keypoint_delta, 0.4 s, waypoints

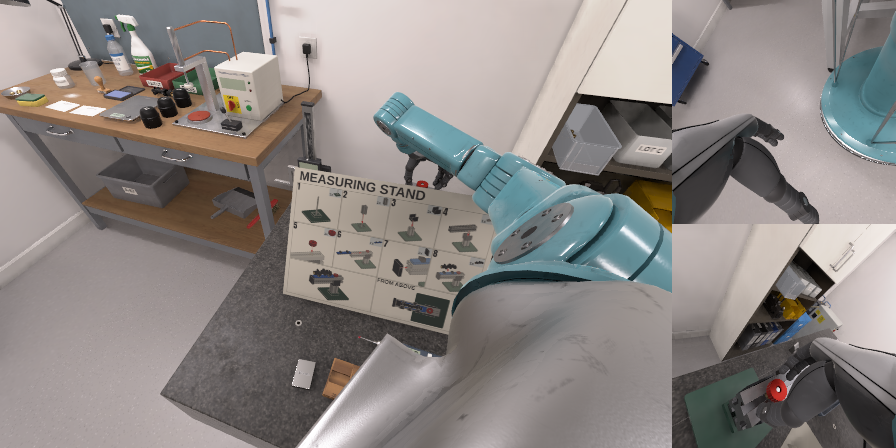R 225 470 617, 0 100 1, 100 0 9, 53, tips 22 14 124, 21 82 125, 4 82 125. L -198 895 -341, 35 88 -32, 66 -47 -59, 96, tips 15 12 123, 21 -106 124, 4 -106 125. Base. Head -48 45. Camera 1477, 0 71 71, 100 0 0

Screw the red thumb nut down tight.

R499501504496499499505499500t493498500i500500500m500500500 L500500500 B500500500 E499501
